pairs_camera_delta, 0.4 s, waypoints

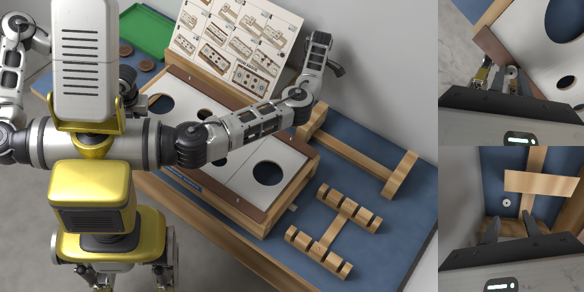R 288 -183 1666, -5 58 81, -33 76 -57, 47. L -264 -61 1546, -3 58 81, 100 2 3, 25. Base. Camera 2208, 3 -58 -81

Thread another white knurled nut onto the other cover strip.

R: position x=+5 y=+23 z=+57 rotation rx=+0.2 ry=+5.3 rz=+6.1 grip=-5 | L: position x=+0 y=+0 z=+0 grip=-15 | base forward=+0 left=+0 turn_left=+0.0
